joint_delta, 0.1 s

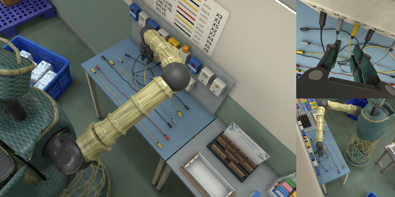R joints 119 23 48 92 -64 -61 67, 810 -75 1011, 5 -1 -100, -23 -97 0, 35. Torso joints 689. Base. Camera -40 -597 2272, 43 24 -87, 58 -81 6

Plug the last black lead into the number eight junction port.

R492475528502497487436504
